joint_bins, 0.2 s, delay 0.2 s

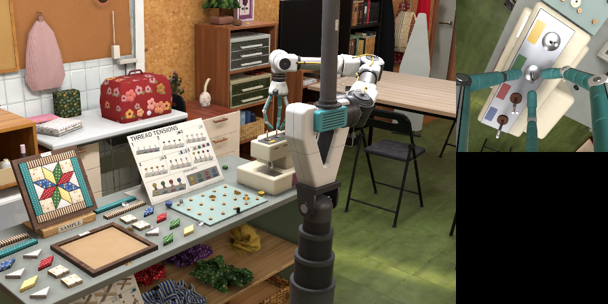R joints 116 61 -101 121 104 -93 51, 504 -275 1035, 0 0 -100, 99 13 0, 32, tips 0 -23 199, 19 11 199, -19 11 199. Torso joints 337. Base. Camera -1203 1354 1717, 74 -59 -32, -62 -78 1

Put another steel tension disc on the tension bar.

129 128 129 128 129 127 128 57 128 128 128 128 128 128 128 128 128 128 128 128 128
